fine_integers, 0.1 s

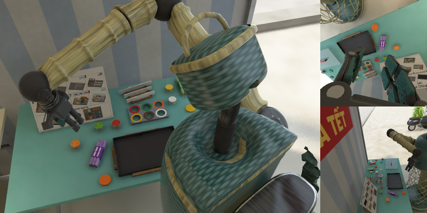R 505 251 1293, 13 -23 -96, 87 49 0, 48. Base. Camera -192 350 2039, 55 -38 -74, -60 -80 -3
50518,25086,129298,14597,25045,-1973,4827,0,0,0

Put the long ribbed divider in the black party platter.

54443,21045,126182,15493,24812,-1915,4827,13,0,-2
